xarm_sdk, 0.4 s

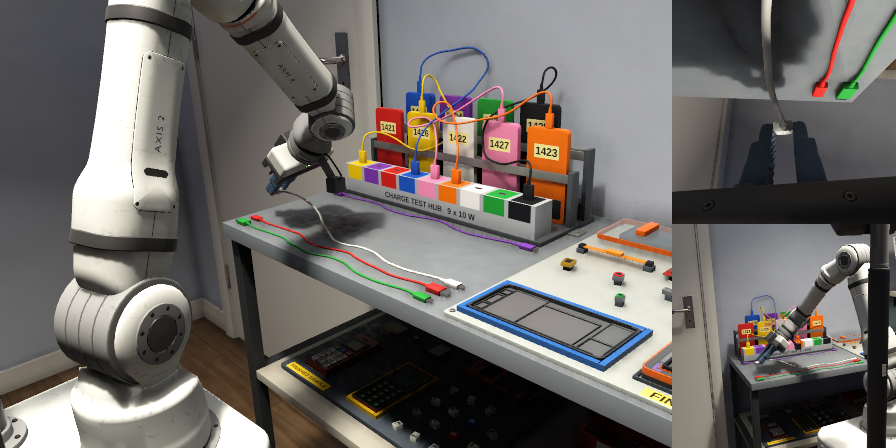R 484 262 842, 5 75 -66, -100 -2 -9, 15. Base. Camera -181 -621 1152, 63 70 -34, 72 -69 -7
arm.set_servo_cartesian([484.4, 262.3, 842.0, -172.3, 48.6, -83.3])
arm.set_gripper_position(115)
base.move(0.0, 0.0, 0.0)

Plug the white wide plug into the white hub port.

arm.set_servo_cartesian([498.6, 227.4, 901.8, -163.8, 35.3, -66.9])
arm.set_gripper_position(1)
base.move(0.1, 0.0, 0.0)
